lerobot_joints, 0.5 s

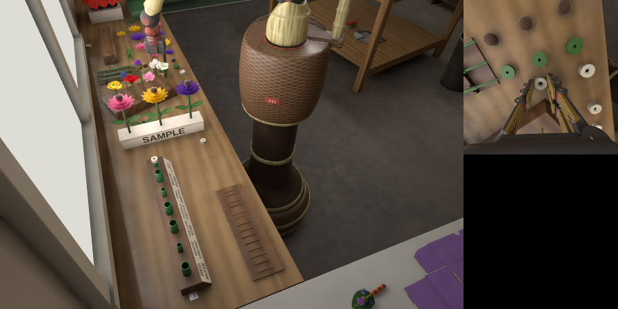R joints 92 44 37 72 -1 27 -111, 11 -607 874, 0 1 -100, -34 94 1, 30. Torso joints 419. Base. Camera 1239 148 1772, -65 -20 -73, -30 95 0
{"j1.pos": 91.7, "j2.pos": 43.6, "j3.pos": 37.5, "j4.pos": 72.3, "j5.pos": -0.5, "j6.pos": 26.7, "j7.pos": -111.1, "grip.pos": 23, "t1.pos": 419.2, "forward.pos": 0.0, "left.pos": 0.0, "turn_left.pos": 0.0}

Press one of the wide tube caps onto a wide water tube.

{"j1.pos": 91.7, "j2.pos": 41.4, "j3.pos": 37.4, "j4.pos": 73.7, "j5.pos": -0.5, "j6.pos": 27.6, "j7.pos": -111.1, "grip.pos": 16, "t1.pos": 419.2, "forward.pos": 0.0, "left.pos": 0.0, "turn_left.pos": 0.0}
